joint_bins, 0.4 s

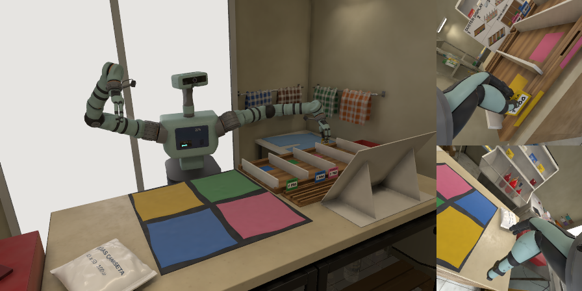R joints 107 85 -44 92 -138 135 164, 441 -331 348, 0 0 -100, 100 0 0, 81, tips 13 -10 103, 18 89 104, 3 90 105. L joints 123 137 -117 59 143 -81 -35, 201 776 58, 4 7 -100, -100 -6 -4, 0, tips 13 -31 104, 17 -45 105, 4 -43 106. Torso joints 265. Base. Camera 1677 -218 589, -93 21 -31, 24 97 -5

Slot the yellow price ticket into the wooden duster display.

128 128 128 128 128 128 128 255 128 128 128 128 128 128 128 128 128 130 129 124 128 127 131 126 0 128 128 128 128 128 128 128 128 128 128 128 128 128
